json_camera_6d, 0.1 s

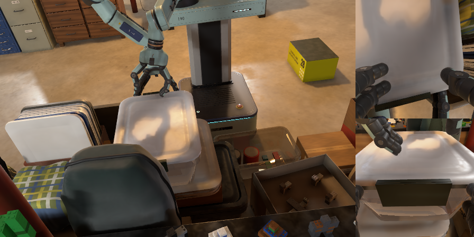R -98 -121 1342, 10 87 -49, -98 16 10, 152, tips 0 -92 177, 15 91 178, -15 90 178. L -114 -122 1230, -15 87 47, -99 -12 -9, 80, tips 0 52 177, 15 -50 178, -15 -50 178. Camera 1456, -11 -77 -63
{"right": {"position": [-0.098, -0.121, 1.342], "rotation": [-0.164, -0.467, -0.869, -0.982, 0.163, 0.097], "gripper": 0.152, "thumb": [0.000, -0.092, 0.177], "index": [0.015, 0.091, 0.178], "middle": [-0.015, 0.090, 0.178]}, "left": {"position": [-0.114, -0.122, 1.230], "rotation": [0.019, 0.474, -0.880, -0.989, -0.122, -0.087], "gripper": 0.080, "thumb": [0.000, 0.052, 0.177], "index": [0.015, -0.050, 0.178], "middle": [-0.015, -0.050, 0.178]}}

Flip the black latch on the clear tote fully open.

{"right": {"position": [-0.098, -0.120, 1.341], "rotation": [-0.164, -0.466, -0.869, -0.982, 0.164, 0.097], "gripper": 0.152, "thumb": [0.000, -0.091, 0.177], "index": [0.015, 0.090, 0.178], "middle": [-0.015, 0.090, 0.178]}, "left": {"position": [-0.144, -0.123, 1.263], "rotation": [0.016, 0.479, -0.878, -0.991, -0.108, -0.077], "gripper": 0.079, "thumb": [0.000, 0.052, 0.177], "index": [0.015, -0.050, 0.178], "middle": [-0.015, -0.050, 0.177]}}
